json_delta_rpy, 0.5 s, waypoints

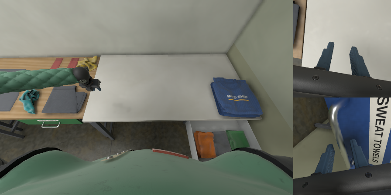R 92 -575 708, 79 -26 -55, 57 0 82, 33. L 611 351 1003, 26 0 -97, 0 -100 0, 33. Base. Head 0 58. Camera 126 -1 1675, 53 0 -85, 0 -100 0

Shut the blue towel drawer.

{"right": {"position": {"x": 5.5, "y": -2.6, "z": -3.7}, "rotation": {"roll": 0.0, "pitch": 0.2, "yaw": -0.6}}, "left": {"position": {"x": -0.2, "y": 0.3, "z": 0.1}, "rotation": {"roll": -0.1, "pitch": 0.0, "yaw": 0.0}}, "base": {"forward": 0.2, "left": 0.0, "turn_left": 0.0}, "head": {"pan": 0.1, "tilt": 0.0}}
